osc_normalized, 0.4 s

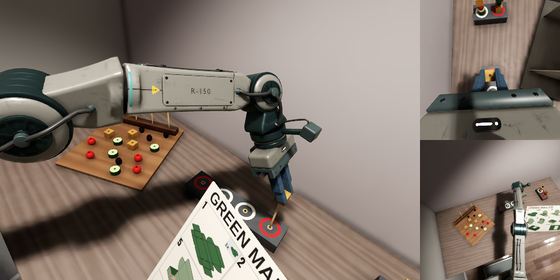R 734 -389 162, 4 -49 -87, -100 -8 0, 22. Base. Camera 363 -480 547, 61 51 -61, 68 -72 8

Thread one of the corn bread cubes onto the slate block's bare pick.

[-0.003, -0.001, -0.095, 0.000, 0.000, 0.000, 0.62, 0.000, 0.000, 0.000]
